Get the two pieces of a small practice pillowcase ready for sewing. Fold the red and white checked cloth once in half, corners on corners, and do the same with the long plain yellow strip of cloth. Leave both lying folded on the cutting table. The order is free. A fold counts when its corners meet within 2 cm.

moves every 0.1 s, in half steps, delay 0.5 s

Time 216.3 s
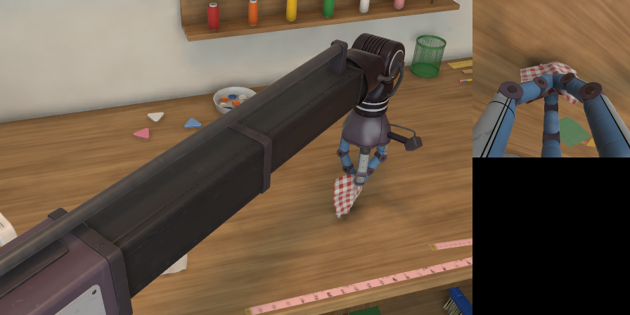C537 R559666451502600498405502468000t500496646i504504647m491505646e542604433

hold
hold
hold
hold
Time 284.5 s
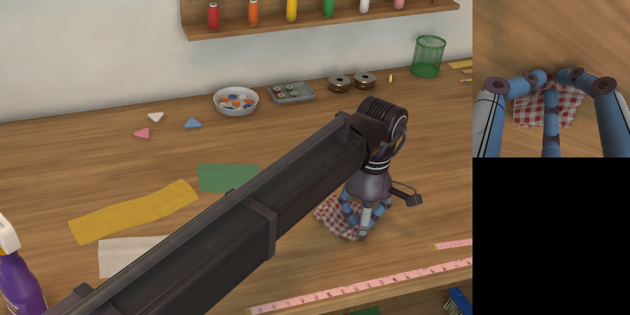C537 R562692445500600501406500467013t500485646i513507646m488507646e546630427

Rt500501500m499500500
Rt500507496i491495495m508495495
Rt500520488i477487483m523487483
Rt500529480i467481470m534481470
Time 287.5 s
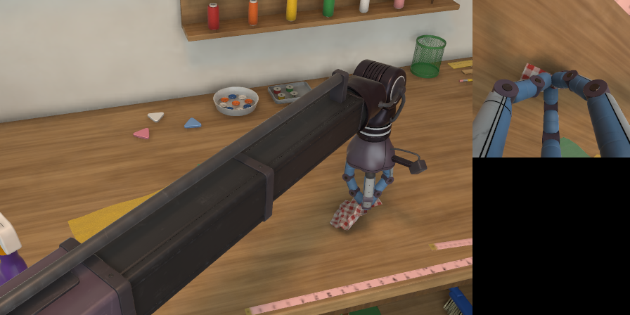C537 R562675445508599493406506467001t500492646i508504646m492504645e541614431

R489468507482500480500
R485476512488500485500
R480490518
R473502525500500502500
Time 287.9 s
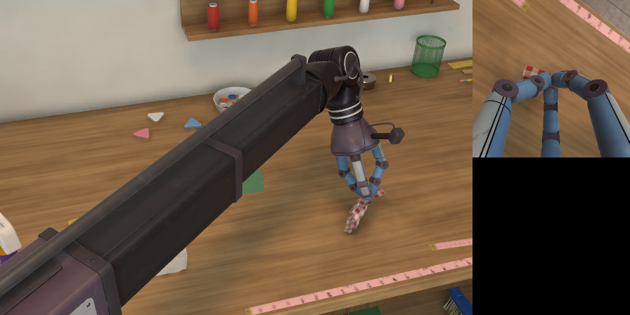C537 R562669446534589470410523464001t500492646i508504646m492504645e527614444

R467512528505500507500
R461518531510500513500
R460524533514500514500
R460528535516500518500
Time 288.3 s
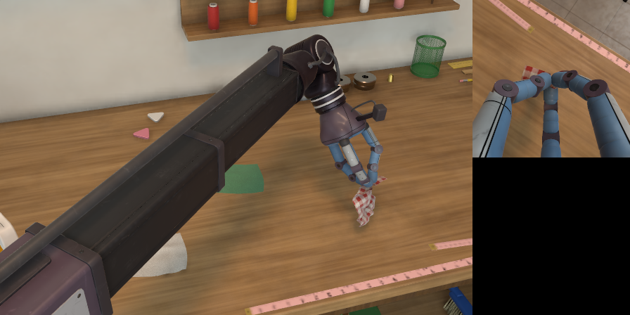C537 R561663447547578459414531461001t500492646i508504646m492504645e519614450

R462530533519500522500
R467532528521500528500
R473532523526500531500
R480530516528500533500
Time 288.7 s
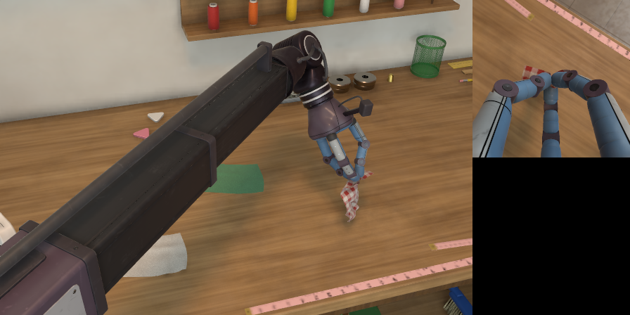C537 R555664452544581461413529461001t500492646i508504646m492504645e515614454

R485524512528500533500
R491520507526500531500
R496514504526500531500
R500508500526500529500
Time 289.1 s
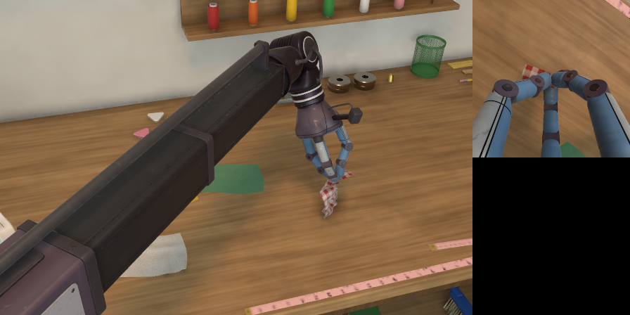C537 R548670459533590471409522464001t500492646i508504646m492504645e515614455

R500502500518500520500
hold
hold
hold
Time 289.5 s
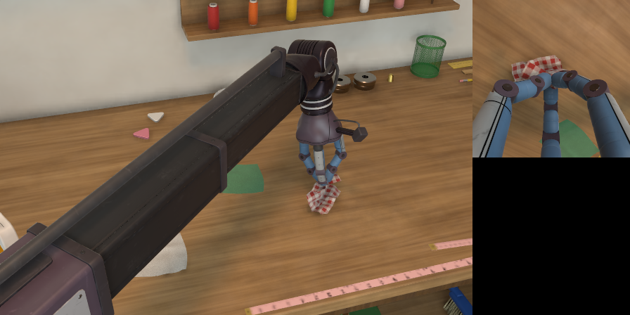C537 R544675462513598488406509467001t500492646i508504646m492504645e522614448

hold
R500504500
R500516500e502516500
R500530500e502530500
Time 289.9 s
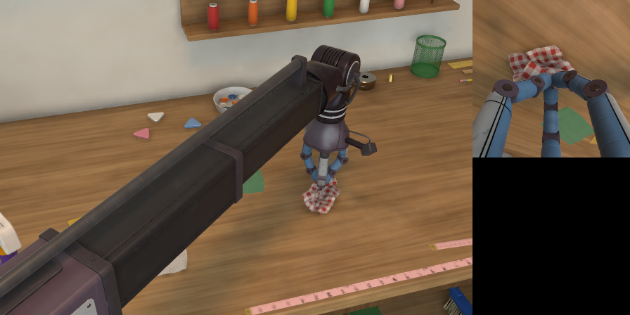C537 R543676462500600500405500468001t500492646i508504646m492504646e529614442

R500538500e502538500
R500532500e502532500
hold
hold
hold
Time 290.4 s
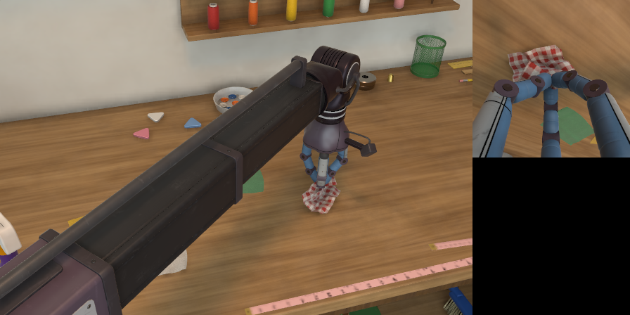C537 R543677462500600500405500468001t500492646i508504646m492504646e529615442

hold
hold
R500498500511498493500
R500496500523496487500
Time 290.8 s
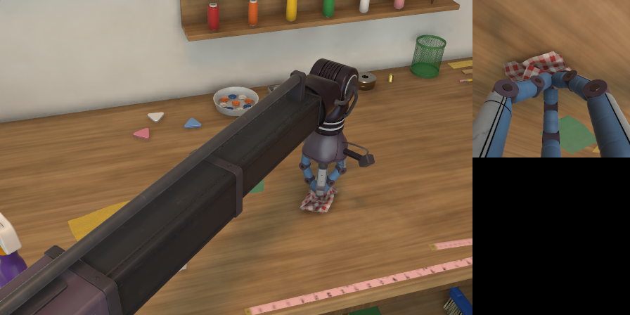C537 R543683462500600500405500468001t500492646i508504646m492504646e529621442

R502494502526490483500
R507492509522482485500
R512494517513474488500
R513498521503472492500
R513502521492472499500
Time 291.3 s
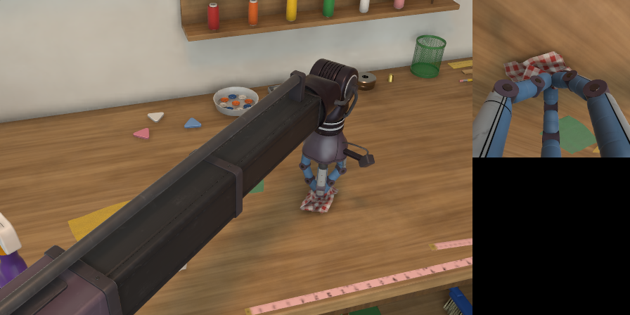C537 R543682463501600502406502467001t500492646i508504646m492504646e528621441

R511506521483476506500
R508506513475486513500
R505504505474496515500
R500502502479500511500
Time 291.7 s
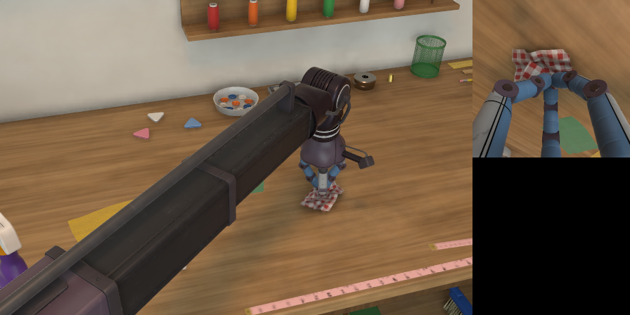C537 R545681464510598517410516459001t500493646i507504646m492504646e524621434

hold
hold
R500500498
hold
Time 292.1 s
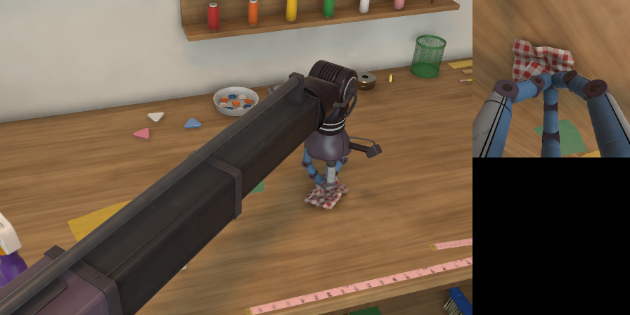C537 R547682468505599509417509445001t500493646i507504646m492504646e529621442

hold
R504500502
R508500501
R512500503
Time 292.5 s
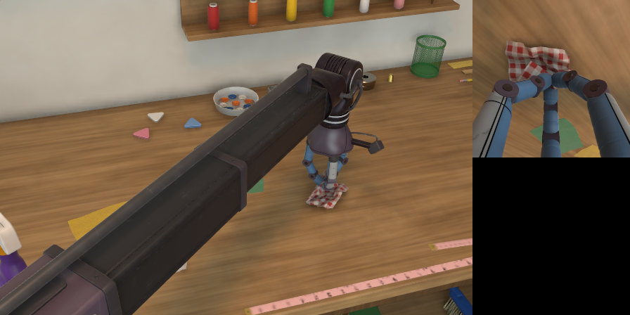C537 R547682467501600500417500444001t500493646i507504646m492504646e532621447

R515500504
R515500504
R512500503
hold
hold
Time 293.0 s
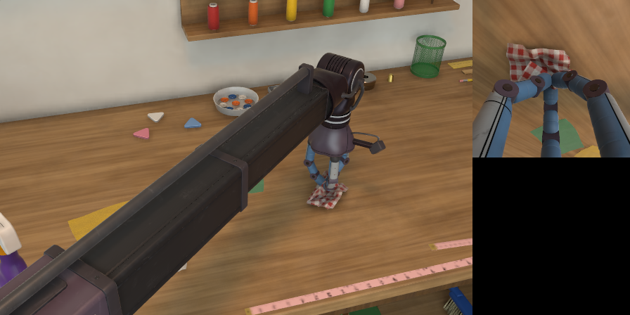C537 R547682467501600500417500444001t500493646i507504646m492504646e532621447

hold
R500502500
R500512500e502512500
R500526500e502526500
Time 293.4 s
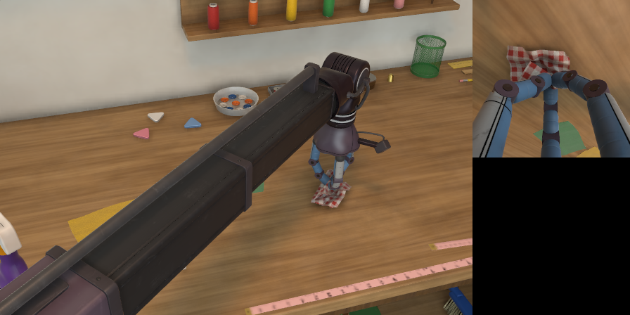C537 R550682468501600500417500444001t500493646i507504646m492504646e535621448

R500536500e502536500
R500536500e502536500
R500524500e502524500
hold
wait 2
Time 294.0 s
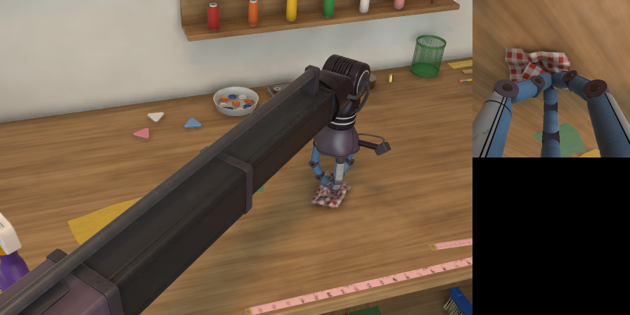C537 R550684468501600500417500444001t500493646i507504646m492504646e535623448

hold
R500504500
R500506500
R500506500
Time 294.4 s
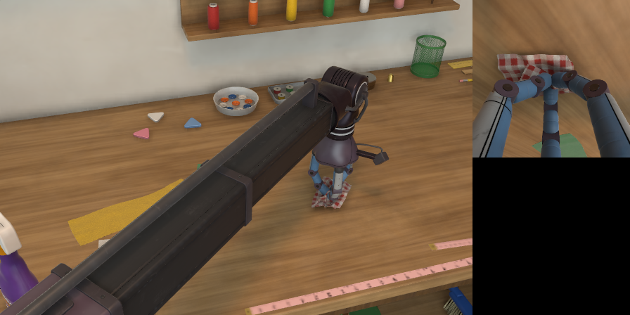C537 R550689468501600500417500444001t500493646i507504646m492504646e535628448

hold
hold
hold
Rt500526482i469483472m532483472
Rt500508492i486492488m515492488
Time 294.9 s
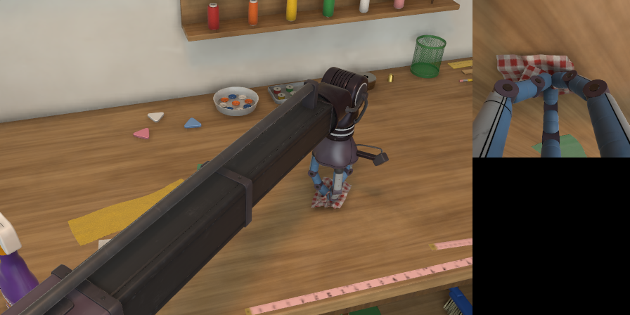C537 R550690468501600500417500444001t500493646i507504646m492504646e535628448

Rt500487499i509505499m492505499
Rt500480501i517510501m484511501
Rt500478503i519513503m481513503
Rt500489501i512508502m488508502
Rt500497500i504503501m496502501
Rt500501500
Rt500501500i499499500m501499500
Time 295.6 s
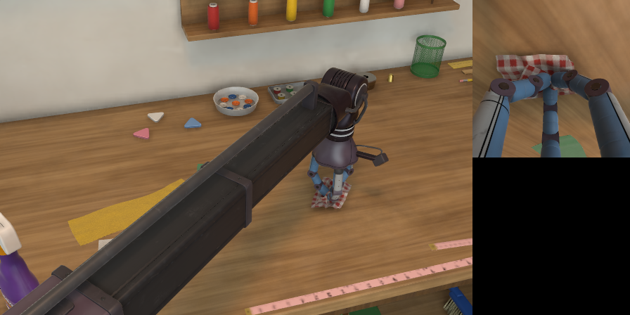C537 R550690468501600500417500444003t500490644i509504644m491503644e535628448

Rt500505499i494496498m506496498
Rt500508497i490494496m510494496
Rt500505499i493496498m507496498
Rt500496501i505503501m495503501
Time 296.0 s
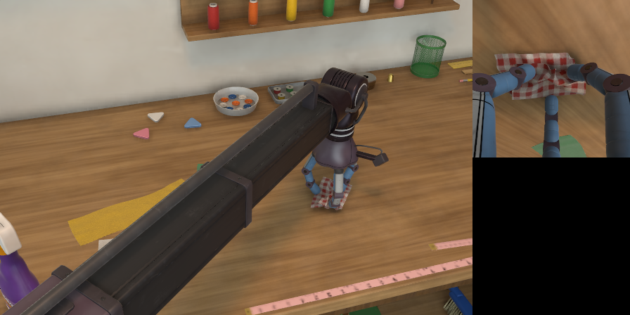C537 R550690468501600500417500444043t500471647i525515647m475515647e535628448

hold
R500496500i506504502m494504502
R500484500e502486500
R500468500e502468500
R500456500e502456500
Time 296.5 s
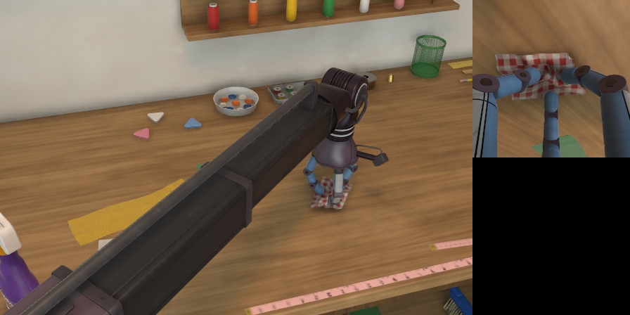C537 R550690468501600500417500444026t500477645i517510644m483510644e535628448

R500454500e502454500
R500466500e502466500
hold
hold
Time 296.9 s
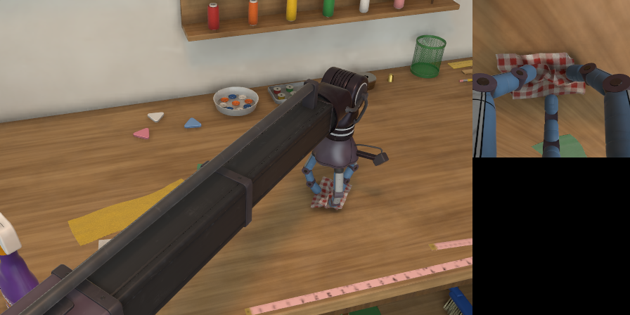C537 R550689468501600500417500444040t500472646i524514646m476514646e535628448

hold
R500500500502502504500t500504500i496498500m504498500
R500500502505504505500i496497500m504497500
R500498504509508509500t500504500i496497500
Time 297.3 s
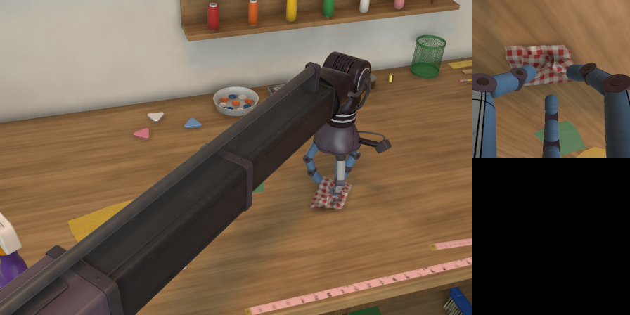C537 R550681468500600500417500444041t500472646i525514647m476514647e535620448

R500498504509510511500t500503499i495497498m505497498
R500496504512510513500t500510496i487493494m513493494
R500496504512510513500t500501500i497499499m502499499
R500496504509508511500t500505499i494496498m506496498
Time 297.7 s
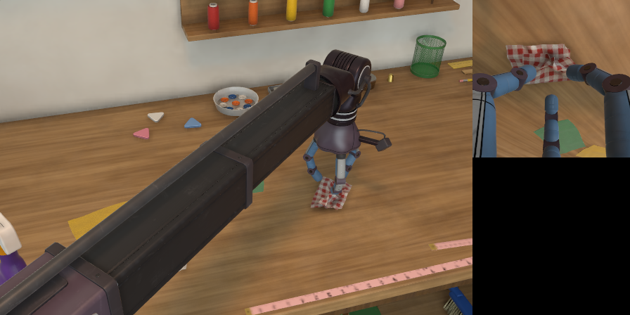C537 R550681468500600500417500444039t500472646i524514647m476514647e535619448

R500498502507506507500t500496502i507504503m493504503
R502498502504504504500
R500500500502502502500t500496502
hold
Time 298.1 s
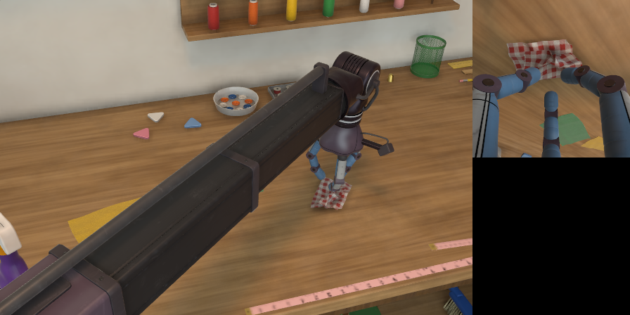C537 R550681469494600507414498449023t500479645i516509644m484509644e539619445

R500500500
hold
R502500500
R502510500e502510500
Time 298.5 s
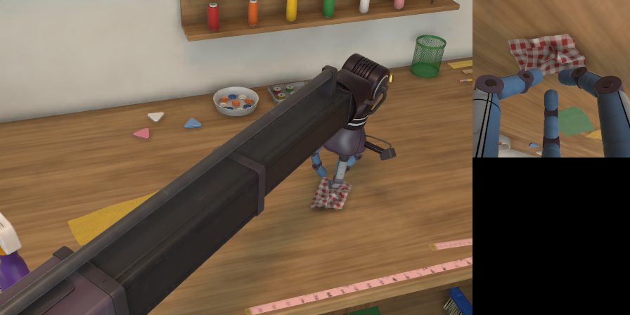C537 R550680470489599512412496453025t500479646i517510645m483510645e541619443

R500526500e502528500
R500544500e500542500
R500552500e500550500
R500548500e500550500
R500534500e500534500
hold
